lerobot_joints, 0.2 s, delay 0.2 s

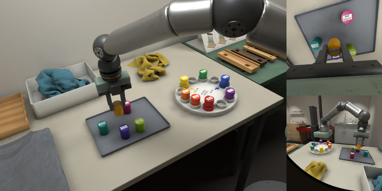R joints 28 58 -30 63 28 65 43, 533 -455 863, 0 -1 -100, -98 18 0, 33. Torso joints 482. Base. Camera 715 156 1361, -34 -73 -60, -87 48 -9
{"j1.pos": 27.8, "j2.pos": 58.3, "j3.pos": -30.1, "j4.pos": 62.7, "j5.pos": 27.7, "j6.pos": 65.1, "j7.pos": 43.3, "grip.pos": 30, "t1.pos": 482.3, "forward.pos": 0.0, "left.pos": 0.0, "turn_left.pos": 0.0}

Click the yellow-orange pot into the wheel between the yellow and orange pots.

{"j1.pos": 28.7, "j2.pos": 47.5, "j3.pos": -32.6, "j4.pos": 80.1, "j5.pos": 27.0, "j6.pos": 59.9, "j7.pos": 34.0, "grip.pos": 21, "t1.pos": 481.3, "forward.pos": -0.1, "left.pos": 0.0, "turn_left.pos": 0.0}
